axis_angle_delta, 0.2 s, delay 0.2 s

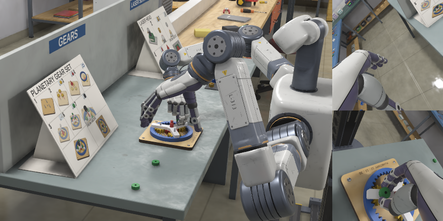R 469 -238 53, 0 -1 -100, -55 83 0, 17, tips 15 30 124, 23 62 125, 6 62 125, -10 42 56, -22 41 52. L 322 457 339, 0 0 -100, -100 0 0, 96, tips 15 12 123, 21 -106 124, 4 -106 125, -13 -107 122, -28 -104 102. Camera 42 1581 828, 24 -90 -37, -96 -27 5

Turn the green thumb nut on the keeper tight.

right position: 0.0 0.0 0.0; rotation: 0.03 0.00 -1.00 23.8; gripper: 0.1; thumb: 0.2 1.7 -0.5; index: -0.1 -0.9 -0.3; middle: -0.1 -0.8 -0.3; ring: 0.0 0.0 0.0; little: 0.0 0.0 0.0
left position: 0.0 0.0 0.0
